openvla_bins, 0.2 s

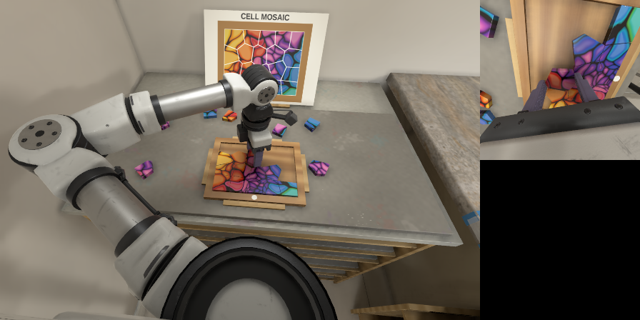R 39 -17 618, 0 60 80, 26 77 -58, 55. Base. Head 5 53. Camera 547, 0 -60 -80

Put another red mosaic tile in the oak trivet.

128 130 131 128 128 128 117 128 128 128 128 128
